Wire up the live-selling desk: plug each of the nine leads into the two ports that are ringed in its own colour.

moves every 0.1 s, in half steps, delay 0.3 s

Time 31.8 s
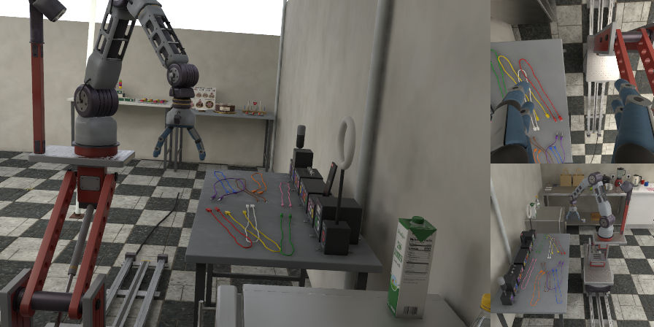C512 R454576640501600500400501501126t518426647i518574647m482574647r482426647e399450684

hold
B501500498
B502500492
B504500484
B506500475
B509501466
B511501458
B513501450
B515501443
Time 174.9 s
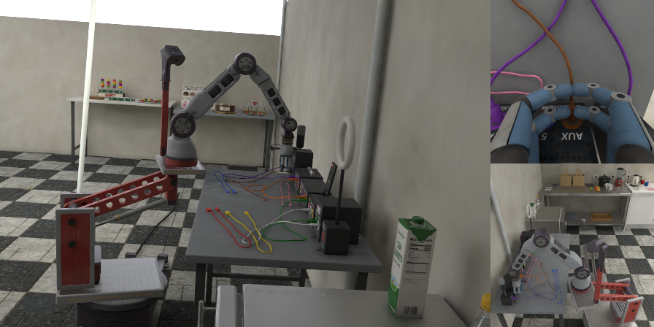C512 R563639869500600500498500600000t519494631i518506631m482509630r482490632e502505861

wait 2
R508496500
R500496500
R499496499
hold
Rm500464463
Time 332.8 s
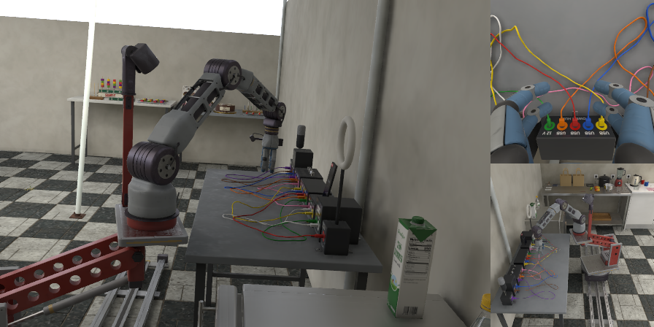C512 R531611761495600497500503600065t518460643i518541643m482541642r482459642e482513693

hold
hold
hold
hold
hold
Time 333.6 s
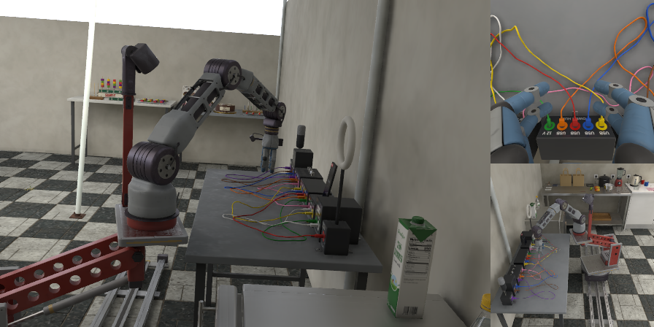C512 R531611761495600497500503600066t518459642i518541643m482541642r482459643e482513693

done
